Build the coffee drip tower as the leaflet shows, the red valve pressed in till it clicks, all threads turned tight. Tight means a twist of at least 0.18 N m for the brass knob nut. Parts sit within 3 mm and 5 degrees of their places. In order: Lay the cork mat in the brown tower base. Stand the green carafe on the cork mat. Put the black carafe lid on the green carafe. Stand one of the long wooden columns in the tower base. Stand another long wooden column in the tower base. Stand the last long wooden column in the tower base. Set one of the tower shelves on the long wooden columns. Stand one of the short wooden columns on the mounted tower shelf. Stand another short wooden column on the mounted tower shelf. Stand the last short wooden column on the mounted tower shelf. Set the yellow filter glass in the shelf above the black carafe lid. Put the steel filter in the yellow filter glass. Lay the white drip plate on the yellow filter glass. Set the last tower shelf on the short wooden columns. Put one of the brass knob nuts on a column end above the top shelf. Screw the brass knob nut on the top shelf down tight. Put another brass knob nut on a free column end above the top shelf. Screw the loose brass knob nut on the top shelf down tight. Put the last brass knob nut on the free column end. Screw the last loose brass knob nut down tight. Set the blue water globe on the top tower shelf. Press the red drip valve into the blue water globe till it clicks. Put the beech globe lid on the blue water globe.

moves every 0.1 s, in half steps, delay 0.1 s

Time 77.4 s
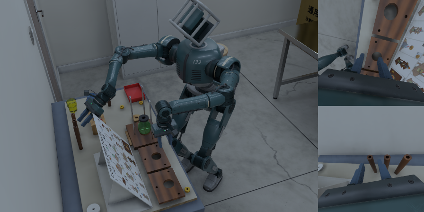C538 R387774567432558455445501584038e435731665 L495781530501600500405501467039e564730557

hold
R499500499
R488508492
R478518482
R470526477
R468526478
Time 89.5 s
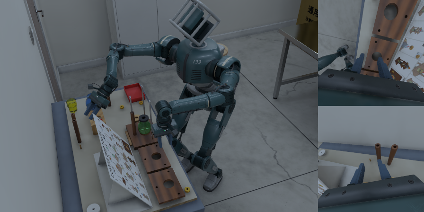C538 R393776580441564452437501578038e426734683 L495781530501600500405501467039e564730557

R456546500501534499500
R462540497501524499500
R472530495500514500500
R486514498500508500500
hold
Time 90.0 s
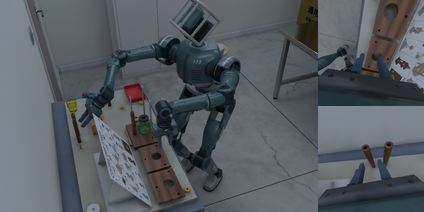C538 R383786579432566467457500590038e430740672 L495781530501600500405501467039e564730557

R500500500
hold
hold
hold
R488508492
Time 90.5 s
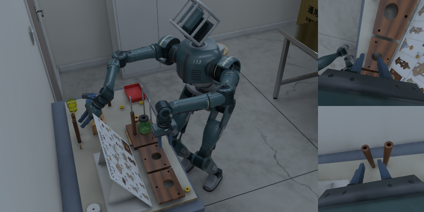C538 R382786579432566468458500591038e430741671 L495781530501600500405501467039e564730557

R474518484499498501500
R468526481
R468526484
R477522486
R483514492
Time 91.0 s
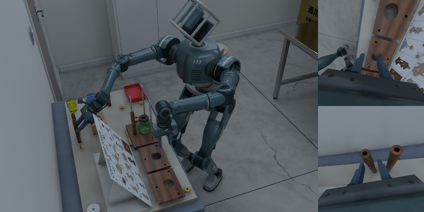C538 R375792575432565467457500590038e433745666 L495781530501600500405501467039e564730557

R490508496
R494506497
hold
R499500499
R499498499499500501472
